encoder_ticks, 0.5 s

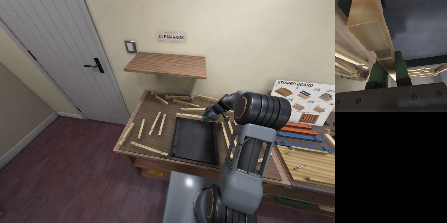R joints 7 36 97 32 54 -118, 540 27 902, 0 44 -90, -100 -1 -1, 16. Torso joints 480. Base. Camera 17 182 1506, 66 13 -74, 20 -98 0
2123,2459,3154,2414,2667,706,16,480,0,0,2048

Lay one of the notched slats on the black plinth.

2126,2487,3151,2427,2651,679,0,480,0,0,2048
